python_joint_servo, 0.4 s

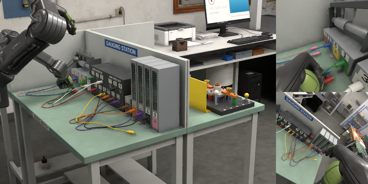R joints 142 49 -77 120 111 -105 75, 302 -166 440, 0 0 -100, 100 0 0, 96, tips 15 -12 123, 21 106 124, 4 106 125, -13 107 122, -28 104 102. L joints 90 48 -119 93 -138 79 -19, 567 384 22, 48 1 -88, -1 -100 -2, 0, tips 21 -44 81, 17 -47 124, 6 -43 74, -10 -40 66, -22 -39 60. Torso joints 378. Base. Camera -246 -1670 710, 49 81 -31, 85 -52 -3
right.servo_j([2.478, 0.861, -1.349, 2.097, 1.939, -1.839, 1.305])
right.gripper.move(0.096)
right.move_thumb(0.015, -0.012, 0.123)
right.move_index(0.021, 0.106, 0.124)
right.move_middle(0.004, 0.106, 0.125)
right.move_ring(-0.013, 0.107, 0.122)
right.move_little(-0.028, 0.104, 0.102)
left.servo_j([1.572, 0.844, -2.076, 1.624, -2.401, 1.378, -0.334])
left.gripper.move(0.000)
left.move_thumb(0.021, -0.044, 0.081)
left.move_index(0.017, -0.047, 0.124)
left.move_middle(0.006, -0.043, 0.074)
left.move_ring(-0.010, -0.040, 0.066)
left.move_little(-0.022, -0.039, 0.060)
torso.move(0.378)
base.move(0.000, 0.000, 0.000)

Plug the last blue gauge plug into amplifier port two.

right.servo_j([2.477, 0.862, -1.349, 2.099, 1.939, -1.838, 1.306])
left.servo_j([1.562, 0.866, -2.090, 1.602, -2.416, 1.336, -0.345])
left.move_thumb(0.021, -0.045, 0.081)
left.move_index(0.017, -0.049, 0.125)
left.move_little(-0.022, -0.038, 0.060)
